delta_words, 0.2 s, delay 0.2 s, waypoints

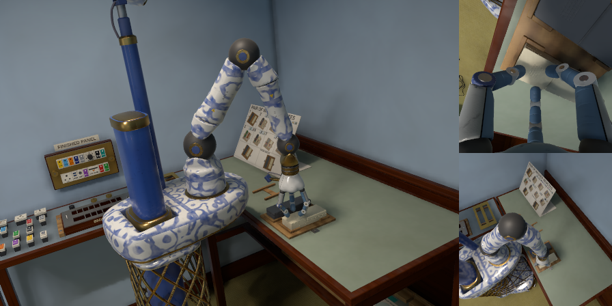R 138 691 1235, 0 100 0, 89 0 45, 34, tips 0 -25 147, 22 13 146, -22 12 146. Base. Camera 760, -4 34 94, 99 13 0

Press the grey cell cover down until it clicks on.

R left 21 away 35 open 1t500500500i500500500m500500500 B501500500
